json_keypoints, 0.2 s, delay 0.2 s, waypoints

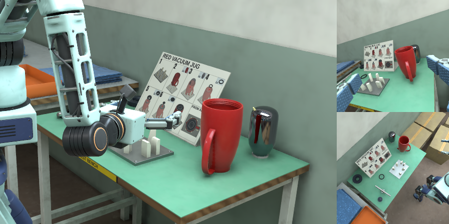R 352 -209 1029, 77 63 -7, 63 -78 -3, 138. Base. Camera -108 -1194 1391, 44 84 -32, 89 -45 5
{"arm": {"points": [259.3, -284.5, 1036.9, 302.4, -147.6, 1031.1, 401.9, -270.2, 1025.9]}, "base": [0.0, 0.0, 0.000]}

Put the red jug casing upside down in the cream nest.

{"base": [38.6, -15.7, 0.000]}
